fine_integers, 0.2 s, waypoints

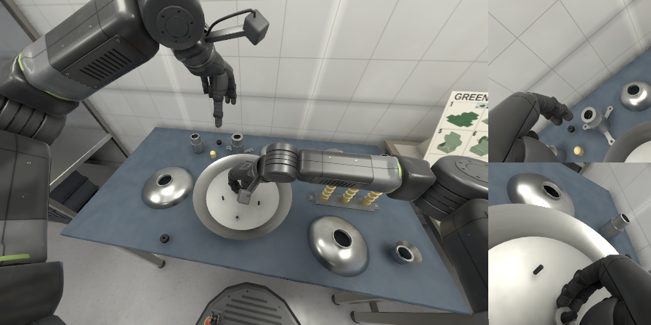R 432 85 101, 0 1 -100, 50 87 0, 19, tips 16 28 125, 24 60 125, 6 63 125, -10 43 56, -22 42 51. L 506 131 346, 0 0 -100, -100 2 0, 93, tips 15 8 124, 24 -98 125, 6 -102 125, -10 -40 67, -22 -39 60. Base. Head 10 39. Camera 152 16 553, 66 13 -74, 17 -98 -3
43167,8461,10121,-8130,-30330,-83,1903,1586,2765,12461,2430,6048,12526,608,6287,12527,-1033,4308,5601,-2202,4166,5100,50620,13112,34608,21911,-22454,-29,9260,1521,776,12409,2388,-9792,12549,608,-10176,12529,-991,-4040,6662,-2166,-3896,5956,0,0,0,1751,6818

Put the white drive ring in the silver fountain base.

43294,8240,12852,-8006,-30342,13,2523,1569,2442,12479,2448,6456,12532,653,6721,12555,-974,4183,5609,-2133,4084,5182,57187,13907,28316,18830,-25159,-14,6258,1521,-524,12409,2388,-8592,12549,606,-8364,12528,-995,-4044,6643,-2132,-3884,6050,-27,-17,1,1746,6817
